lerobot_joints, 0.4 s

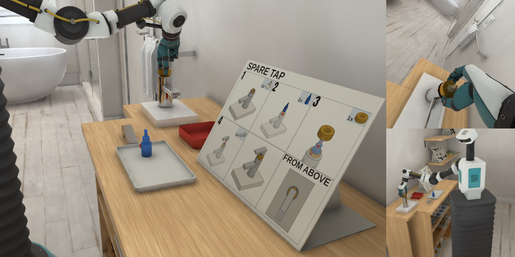R joints 51 29 53 53 -93 -66, 581 -400 1016, 0 -1 -100, 59 81 0, 42, tips 17 18 124, 24 75 125, 6 76 125, -10 41 56, -22 41 51. Torso joints 455. Base. Camera -374 -1354 1286, 71 61 -34, 65 -76 0
{"j1.pos": 50.9, "j2.pos": 28.5, "j3.pos": 53.1, "j4.pos": 52.8, "j5.pos": -92.5, "j6.pos": -65.6, "grip.pos": 44, "thumb_x.pos": 16.7, "thumb_y.pos": 18.4, "thumb_z.pos": 124.4, "index_x.pos": 23.9, "index_y.pos": 75.2, "index_z.pos": 125.0, "middle_x.pos": 6.5, "middle_y.pos": 75.7, "middle_z.pos": 125.1, "ring_x.pos": -10.2, "ring_y.pos": 41.5, "ring_z.pos": 56.4, "little_x.pos": -21.7, "little_y.pos": 41.4, "little_z.pos": 51.2, "t1.pos": 455.0, "forward.pos": 0.0, "left.pos": 0.0, "turn_left.pos": 0.0}

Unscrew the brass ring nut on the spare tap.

{"j1.pos": 60.5, "j2.pos": 27.0, "j3.pos": 36.9, "j4.pos": 50.2, "j5.pos": -95.6, "j6.pos": -81.7, "grip.pos": 56, "thumb_x.pos": 16.0, "thumb_y.pos": 12.0, "thumb_z.pos": 124.5, "index_x.pos": 23.9, "index_y.pos": 81.6, "index_z.pos": 125.2, "middle_x.pos": 6.5, "middle_y.pos": 80.7, "middle_z.pos": 125.0, "ring_x.pos": -9.8, "ring_y.pos": 40.5, "ring_z.pos": 59.4, "little_x.pos": -21.6, "little_y.pos": 40.4, "little_z.pos": 53.1, "t1.pos": 455.0, "forward.pos": 0.1, "left.pos": -0.1, "turn_left.pos": 0.0}
